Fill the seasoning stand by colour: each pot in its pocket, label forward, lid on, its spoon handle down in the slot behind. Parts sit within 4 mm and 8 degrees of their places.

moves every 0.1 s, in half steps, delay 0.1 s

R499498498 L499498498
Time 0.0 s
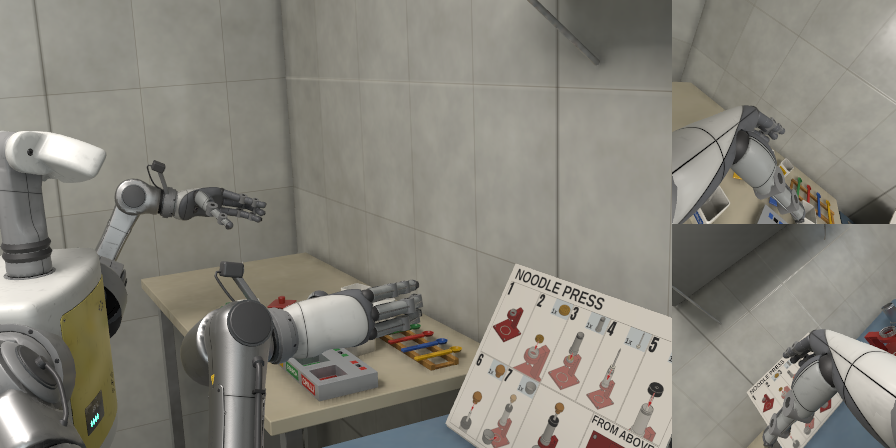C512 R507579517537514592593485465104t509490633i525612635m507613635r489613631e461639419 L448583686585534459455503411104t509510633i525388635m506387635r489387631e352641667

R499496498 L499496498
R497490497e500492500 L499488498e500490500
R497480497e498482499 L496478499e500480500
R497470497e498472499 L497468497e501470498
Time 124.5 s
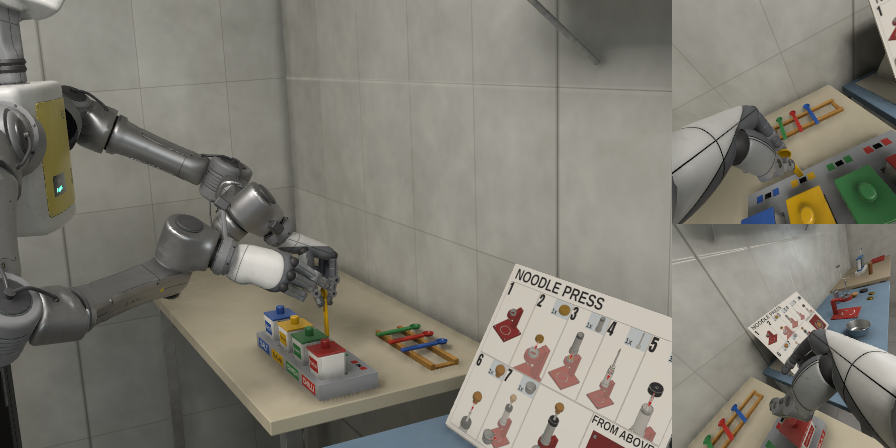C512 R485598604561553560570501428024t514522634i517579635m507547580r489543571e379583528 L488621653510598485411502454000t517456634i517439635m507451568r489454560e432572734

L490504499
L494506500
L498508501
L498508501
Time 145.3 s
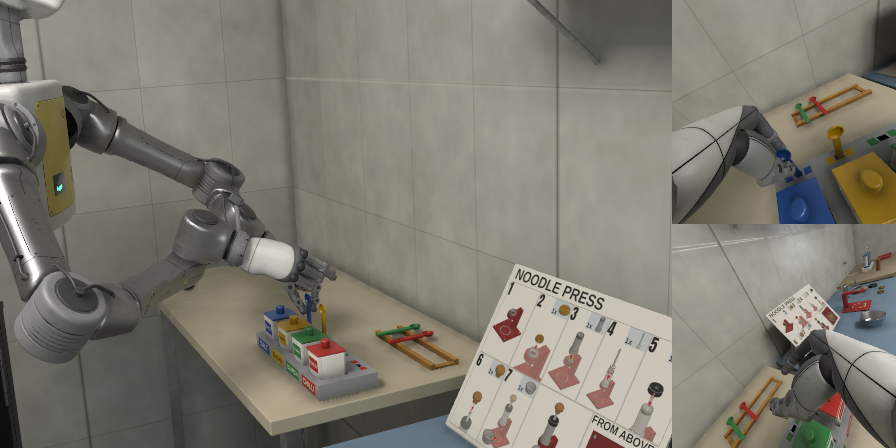C512 R488600626560553560570500429024t514522634i516579635m507547580r489543571e397587540 L480630671517598486412509453001t516462634i518440636m507451568r489453560e425576751

Lt499509499i499489499m500501504r500501506
Lt499510500i499488500m500502508
Lt499506500m500501504r500501506
Lt500502500m500502505r500502505
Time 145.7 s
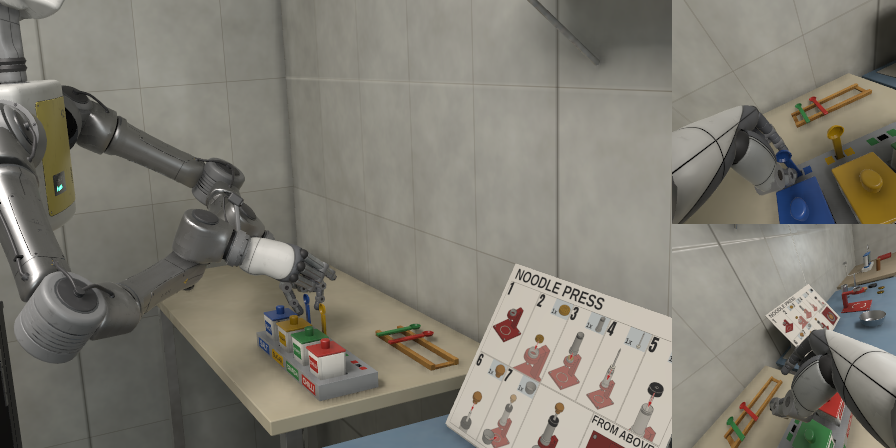C512 R488600626560553560570500429024t514522634i516579635m507547580r489543571e397587540 L480630671517598486412509453016t515473634i517427636m507453575r489455567e425576751

Lm500501504
Lr500501502
hold
L499498502m500499502
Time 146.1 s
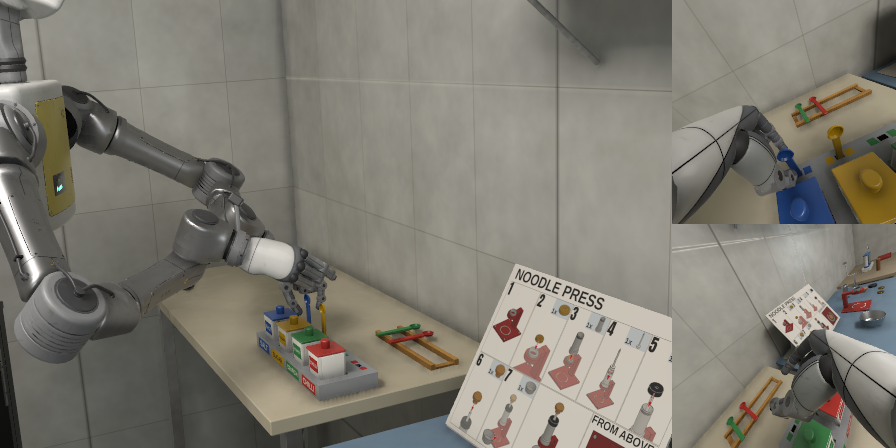C512 R488600626560553560570500429024t514522634i516579635m507547580r489543571e397587540 L480630671517598486412509453016t515472634i517426636m507454578r489456571e425576751

L499496502
L499492502
L499488502
L499478502
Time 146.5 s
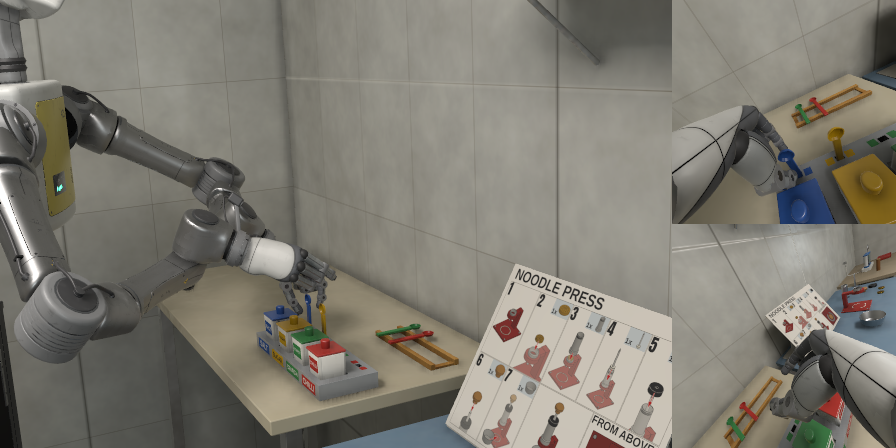C512 R488600626560553560570500429024t514522634i516579635m507547580r489543571e397587540 L480629671517598486412509453017t515472634i517426636m507453580r489456571e426576751

L499468502
L501458504
L499452504e513474504
L497450503
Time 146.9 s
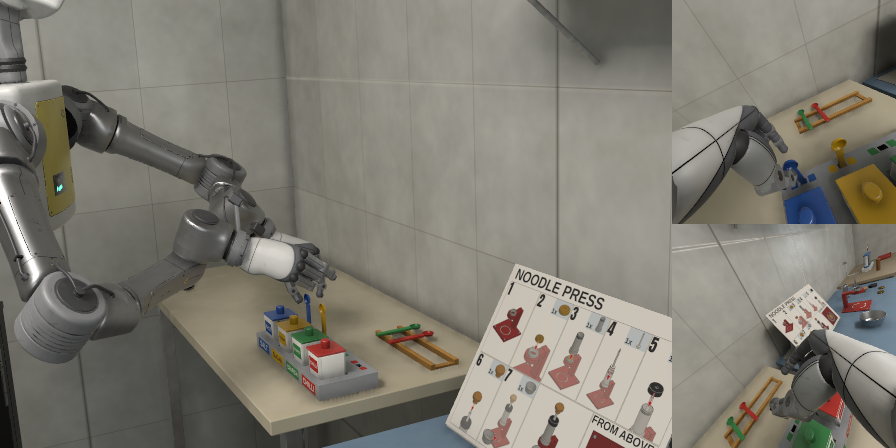C512 R488600626560553560570500429024t514522634i516579635m507547580r489543571e397587540 L480622671517598486412509453017t515472634i517426636m507453580r489456571e426574752

L495452503
L494460505
L494468507
L494480505
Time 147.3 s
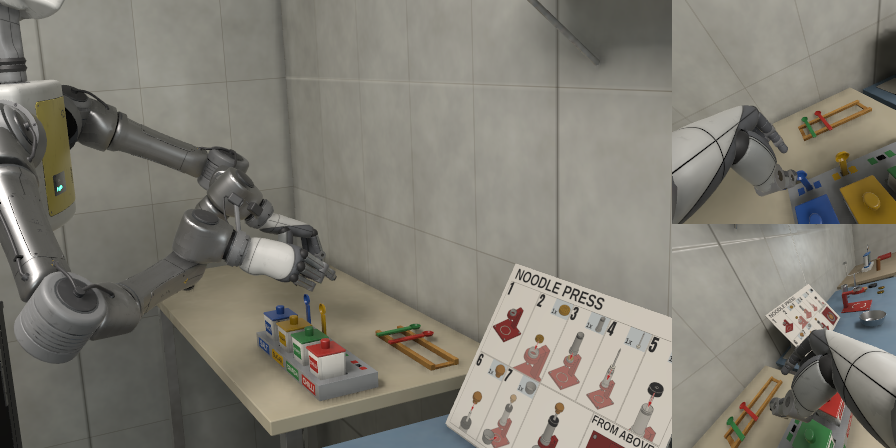C512 R488600626560553560570500429024t514522634i516579635m507547580r489543571e397587540 L480613672517598486412509453017t515472634i517426636m507453580r489456571e429569753

hold
hold
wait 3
L499498504
hold
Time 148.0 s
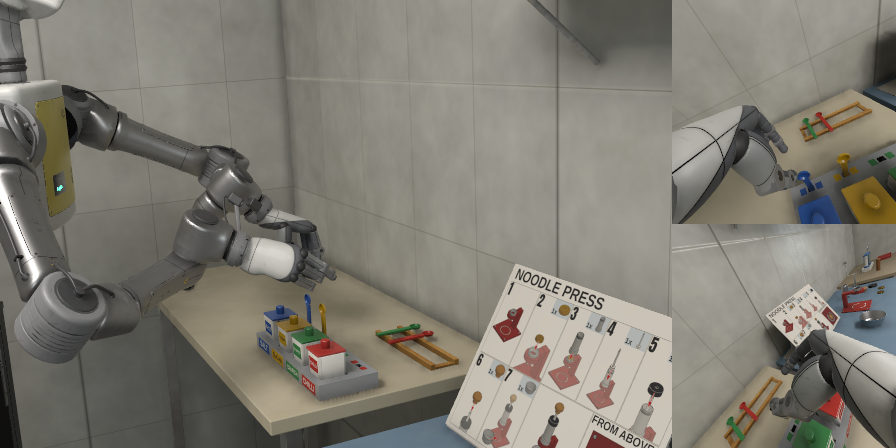C512 R488600626560553560570500429024t514522634i516579635m507547580r489543571e397587540 L480612672517598486412509453017t515472634i517426636m507453580r489456571e429568754

hold
hold
R509504513497504503500 L491490516
R522512523491508510500 L482478532e495484530
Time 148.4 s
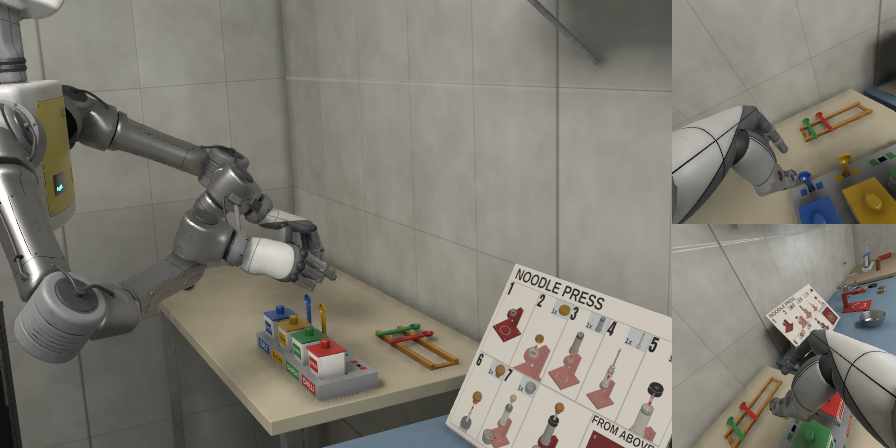C512 R489601626560554559569501428024t514522634i516579635m507547580r489543571e398588541 L479611673517598487412509453017t515472634i517426636m507453580r489456571e428568755

R537522538487510517500 L475468551
R545528547483512522500 L470460566
R552532551481514523500e583502587 L463456577
R554534551480516525500e582496595 L460458578
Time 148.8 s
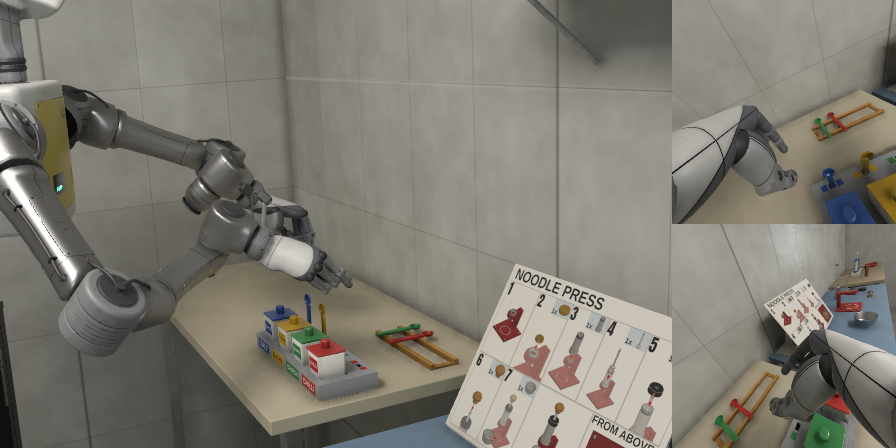C512 R497607633556567549564502423024t514522634i516579635m507547580r489543571e408590551 L474604684517598486412509453017t515472634i517426636m507453580r489456571e426565764

R555536554480516525500e578492602 L462464572
R555538554481514528500e571488606 L467472563
R556542552481514528500e565484611 L477494541
R556544550481516528500e558480615 L490514518
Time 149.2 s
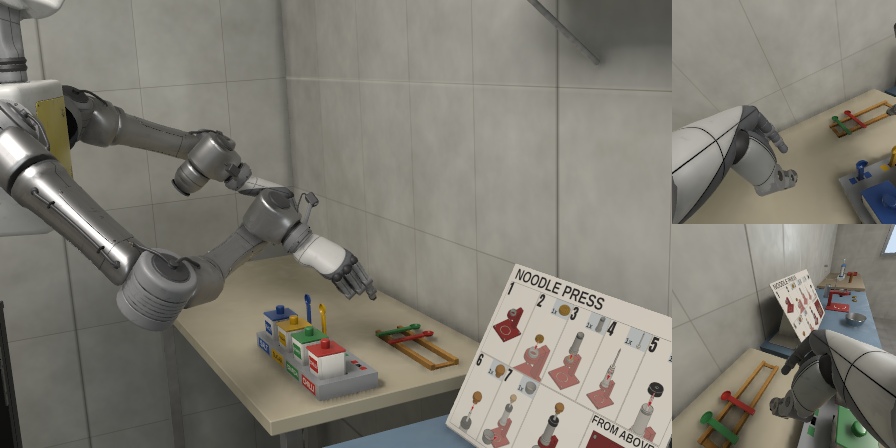C512 R509616644546583532555502416024t514522634i516579635m507547580r489543571e424589572 L467598699517598486412509453017t515472634i517426636m507453580r489456571e418560779

R559546549482516526500e553474624 L497514503
R557548548484516526500e545466628
R548552541487514523500 L497500497
R538552534489510517500
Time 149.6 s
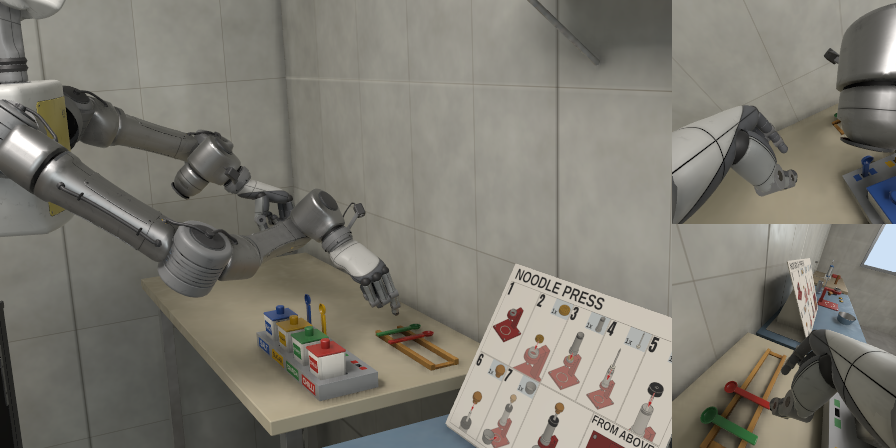C512 R522629655529594515544501410024t514522634i516579635m507547580r489543571e437582604 L467600700517598486412509453017t515472634i517426636m507453580r489456571e416561781

R520544518493506510500
R505530504
R499516496
R499504496
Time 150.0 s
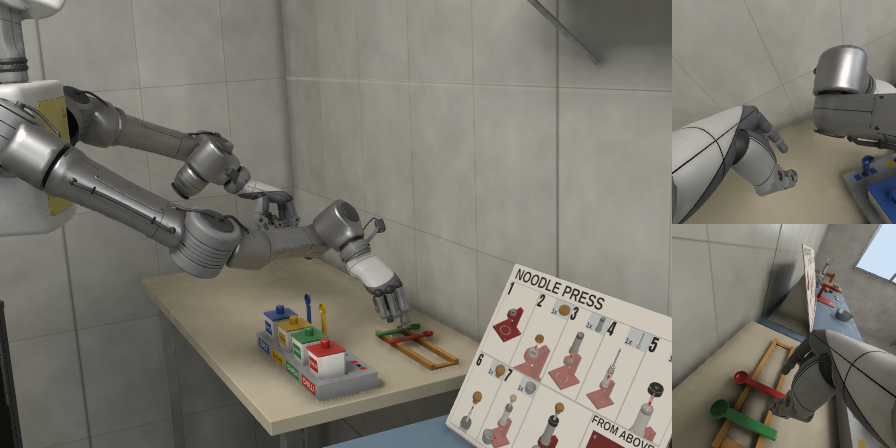C512 R525636658525596511541500409024t514522634i516579635m507547580r489543571e437580614 L466600700517598486412509453017t515472634i517426636m507453580r489456571e416561781

R499500498
hold
hold
L498498499
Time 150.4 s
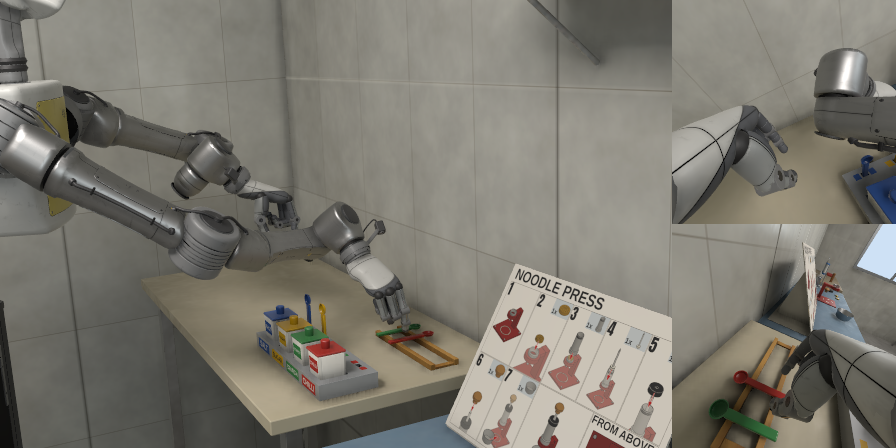C512 R525637658525596511541500409024t514522634i516579635m507547580r489543571e437580614 L466600700517598486412508453017t515472634i517426636m507453580r489456571e416561781

R497498495 L499498498
L499498496
hold
hold
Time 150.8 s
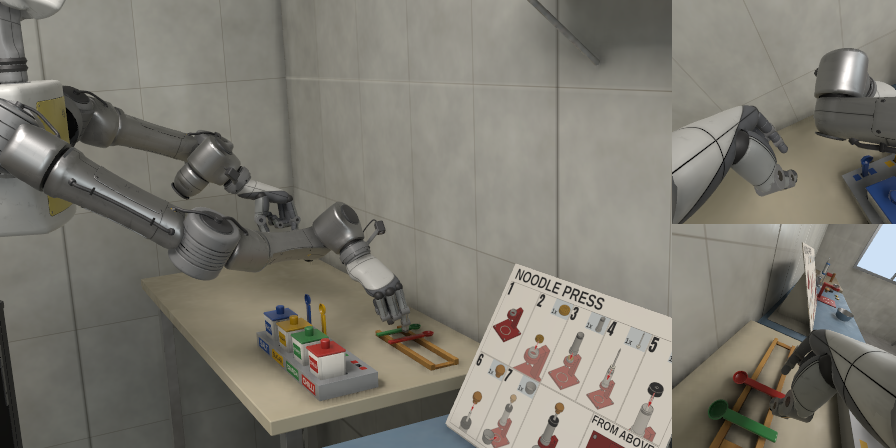C512 R525637658525596511541500409024t514522634i516579635m507547580r489543571e437580614 L467600699517598486412508453017t515472634i517426636m507453580r489456571e416561781

hold
R502508501t501503500i500497500
R508516502t501505500i500495500
R510520503
R510520503t501504500i500495500
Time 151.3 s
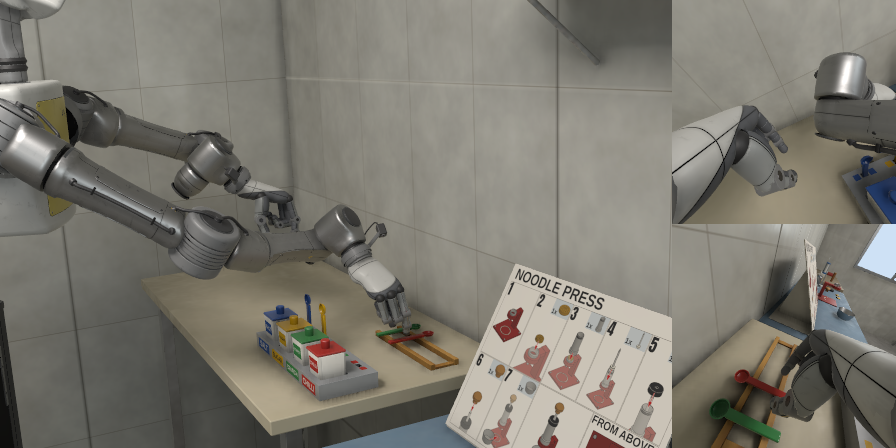C512 R526639658525596511541500409019t515526634i517576635m507547580r489543571e437580617 L467600699517598486412509453017t515472634i517426636m507453580r489456571e416561781

R506526502t501504500i500495500
R504528499i500495500
R500518500t501504500i500495500
Rt501504500i500495500
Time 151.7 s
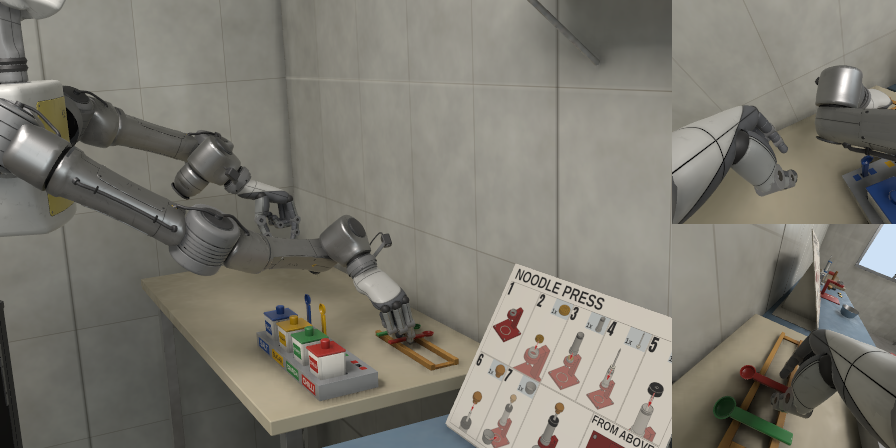C512 R528645659525596511541500409013t515530634i517571636m507547580r489543571e436580621 L467600700517598486412509453017t515472634i517426636m507453580r489456571e416561780

R497498497i500495500
Rt500504500i500494500
Rt501504500i501495500
hold
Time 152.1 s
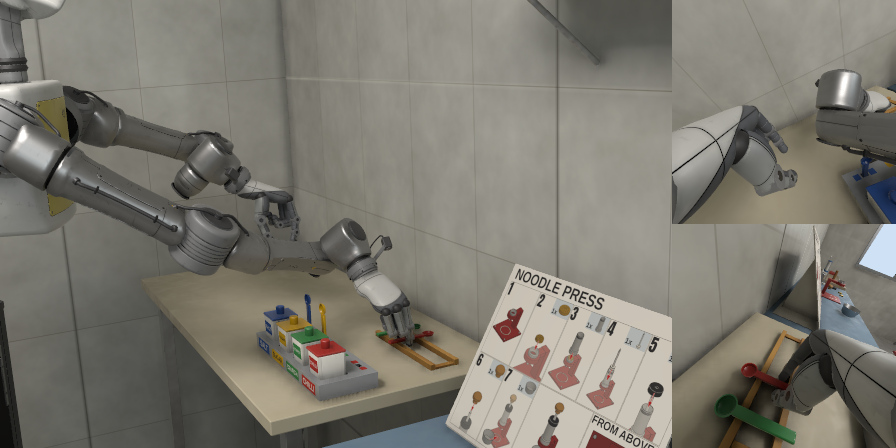C512 R528646659525596511541500409006t516534634i517564636m507547580r489543571e436581622 L467600700517598486412508453017t515472634i517426636m507453580r489456571e416561781

Rt500504500i500498500
Rt500502499i500496498
Rt500507498i501490497m500500498r500501498
Rt501512496i503485495m500500496r500500497
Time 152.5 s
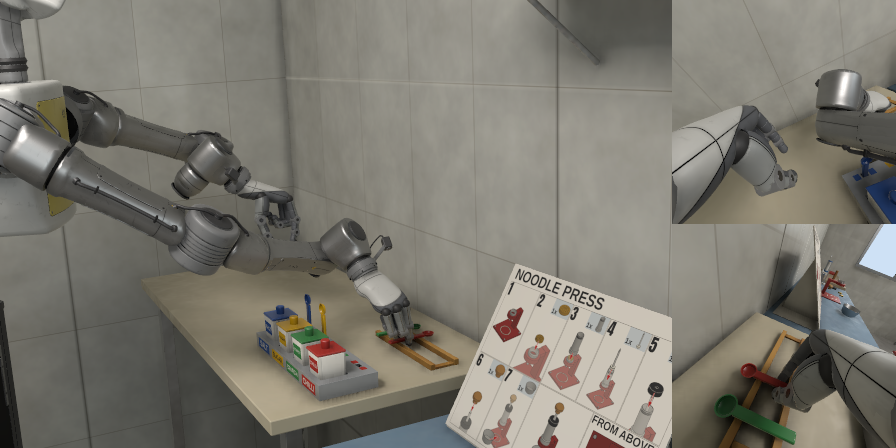C512 R528646659525596511541500409002t516537634i517562636m507547580r489543571e436581622 L467600700517598486412508453017t515472634i517426636m507453580r489456571e416561781

Rt501514495r500500497
Rt501515495i502487495m500500497r500500497
Rt501514496m500500497r500500497
R497494497t501514496i502486495m500500497r500500497
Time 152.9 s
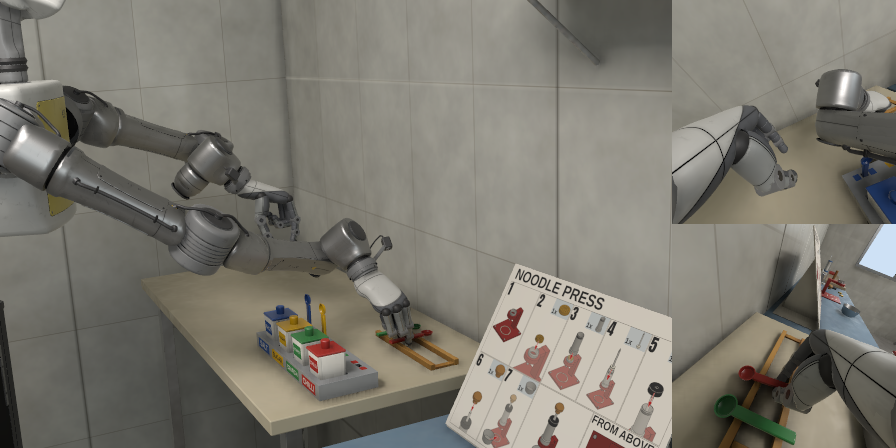C512 R528646659525596511541500409000t516537634i518560636m507547576r489543568e436581622 L467600700517598486412508453017t515472634i517426636m507453580r489456571e416561781

R494478498501498498500t501514496m500500497r500500497
R490458499502498494500t501514496m500500497r500501497e509496469
R476440503507494490500t501514496m500500497r500501497
R462430508513490483500t501514496m500500497r500501497 L499496496
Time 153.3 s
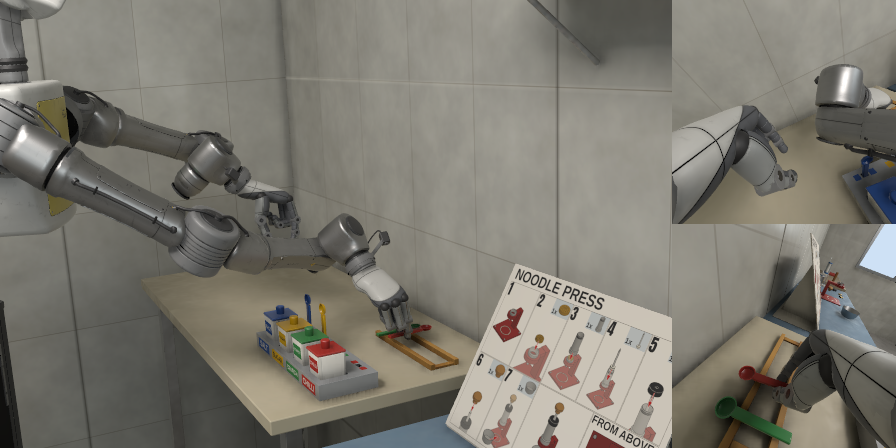C512 R527640659528595513542500409000t516537634i518560636m507547572r489544563e437581614 L467600700517598486412508453017t515472634i517426636m507453580r489456571e416561781

R451432511518486476500t501514495m500501497r500501498 L510492495498498506500
R446438513518484474500 L525486493494494513500
R446442513520484475500t501513496i501487495r500502499e477524429 L543480490487492521500e522474488
R446442513521484473500e478520435 L558474488484490526500
